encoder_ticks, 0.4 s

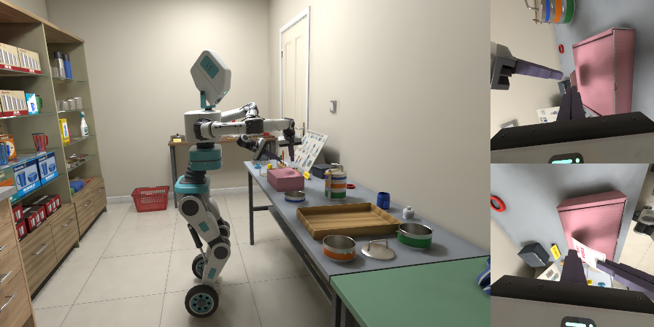R joints 96 37 -96 88 -77 59 -31, 564 -75 175, 20 45 -87, -97 21 -12, 0. L joints 107 -11 -118 107 -131 94 43, 490 -47 171, 86 11 -50, -49 -6 -87, 0. Torso joints 343. Base. Camera 179 -1843 558, 5 97 -22, 100 -6 -3
3141,2467,951,3052,1176,2721,1693,0,3261,1924,705,3268,553,3116,2535,0,343,0,0,2048

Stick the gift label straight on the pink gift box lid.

3105,2422,936,3030,1143,2681,1715,0,3198,1878,643,3241,505,3131,2593,0,343,0,0,2048
